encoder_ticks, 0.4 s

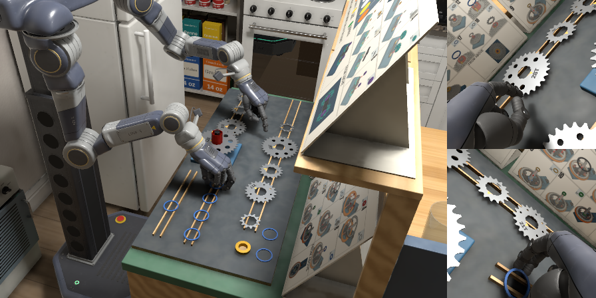R joints -13 8 2 105 -7 -75 10, 484 -138 28, 1 0 -100, 100 0 1, 36, tips 15 20 124, 24 71 125, 6 71 125, -10 40 64, -21 39 58. L joints 62 41 -83 100 38 -64 11, 505 175 48, 1 -6 -100, -94 34 -3, 0, tips 33 -78 95, 29 -110 121, 5 -40 64, -10 -37 59, -22 -37 55. Torso joints 662. Base. Camera 780 -1077 899, -23 76 -61, 95 30 3
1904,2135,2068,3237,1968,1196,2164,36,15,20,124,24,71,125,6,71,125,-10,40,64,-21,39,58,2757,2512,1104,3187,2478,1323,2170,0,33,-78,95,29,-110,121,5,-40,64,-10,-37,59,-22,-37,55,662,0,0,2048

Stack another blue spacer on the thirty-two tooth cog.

1865,2171,2038,3284,1932,1106,2215,21,16,32,122,23,64,124,6,64,123,-10,40,60,-20,39,55,2760,2512,1102,3189,2478,1328,2162,0,33,-78,95,29,-110,121,5,-41,64,-10,-37,59,-22,-37,55,662,0,0,2048
